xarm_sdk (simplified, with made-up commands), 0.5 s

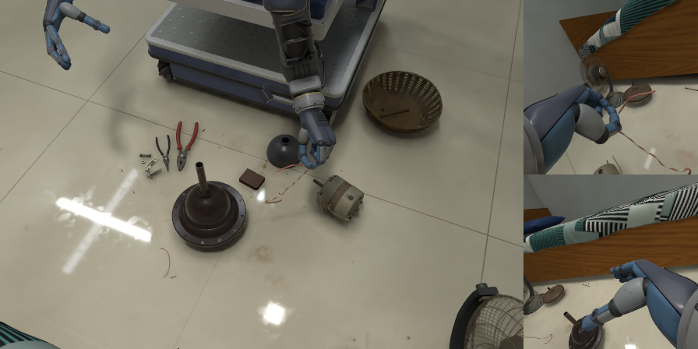R 627 -156 447, 18 87 -46, 97 -23 -6, 81, tips 13 -10 103, 18 89 104, 3 90 105, -11 90 102. L 610 303 266, 54 2 -84, -46 -83 -32, 0, tips 15 -34 91, 16 -42 92, 6 -38 53, -8 -36 47. Camera 1116 410 1000, -51 -21 -83, -38 92 0
right.set_servo_cartesian([626.7, -156.0, 446.9, -172.2, -62.7, 69.6])
right.set_gripper_position(850)
right.move_thumb(12.5, -10.3, 103.3)
right.move_index(17.8, 89.0, 104.3)
right.move_middle(3.3, 89.6, 105.3)
right.move_ring(-10.6, 89.9, 102.2)
left.set_servo_cartesian([610.1, 302.9, 265.6, -159.3, -25.8, -38.7])
left.set_gripper_position(0)
left.move_thumb(14.7, -33.6, 91.1)
left.move_index(16.2, -42.2, 91.8)
left.move_middle(5.7, -37.6, 52.7)
left.move_ring(-8.4, -36.1, 46.9)

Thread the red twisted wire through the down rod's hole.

right.set_servo_cartesian([626.7, -156.0, 446.9, -172.4, -62.6, 69.8])
left.set_servo_cartesian([568.1, 200.4, 257.2, -185.5, -28.0, -50.1])
left.move_thumb(17.5, -49.7, 80.5)
left.move_index(20.0, -27.8, 80.3)
left.move_middle(5.7, -37.1, 53.2)
left.move_ring(-8.3, -35.3, 47.6)
